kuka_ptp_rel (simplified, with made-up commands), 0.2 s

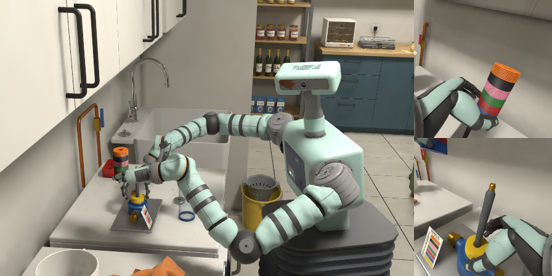R joints 76 59 -63 92 81 -50 81, 638 -128 78, 2 53 -85, 100 -3 0, 58, tips 12 4 105, 20 74 105, 5 74 105. L joints 65 22 -22 94 38 -77 125, 681 17 227, 47 -78 -40, -86 -51 0, 25, tips 13 -13 105, 12 -63 105, 5 -38 52. Torso joints 198. Base. Camera 642 1286 832, -16 -92 -36, -99 16 2

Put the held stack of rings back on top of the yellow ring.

R: PTP_REL {A1 1.05, A2 2.42, A3 -1.35, A4 0.43, A5 2.38, A6 1.46, A7 -1.96}
R: GRIP(58.2)
L: PTP_REL {A1 0.26, A2 0.02, A3 0.13, A4 0.15, A5 0.20, A6 -0.38, A7 0.09}
L: GRIP(9.7)
SET_torso({t1 -1.6})
